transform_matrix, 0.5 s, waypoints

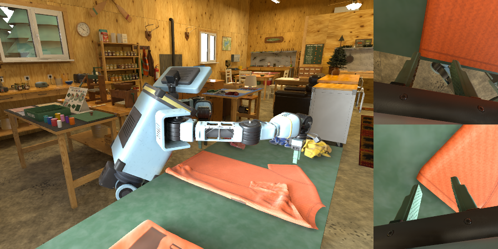R 670 -439 857, 0 0 -100, -86 -50 0, 50. L 311 -57 854, 0 0 -100, -87 -50 0, 50. Base. Camera -253 -1203 1374, 35 89 -29, 93 -37 -2
right matrix: 0.502 -0.865 0.000 0.670 -0.865 -0.502 0.004 -0.439 -0.003 -0.002 -1.000 0.857; gripper: 0.050
left matrix: 0.501 -0.866 -0.004 0.311 -0.866 -0.501 0.003 -0.057 -0.005 0.001 -1.000 0.854; gripper: 0.050
base: 0.000 0.000 0.000

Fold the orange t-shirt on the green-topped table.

right matrix: 0.509 -0.861 0.001 0.672 -0.861 -0.509 0.004 -0.440 -0.003 -0.003 -1.000 0.815
left matrix: 0.501 -0.865 -0.003 0.312 -0.865 -0.501 0.002 -0.057 -0.003 0.002 -1.000 0.817
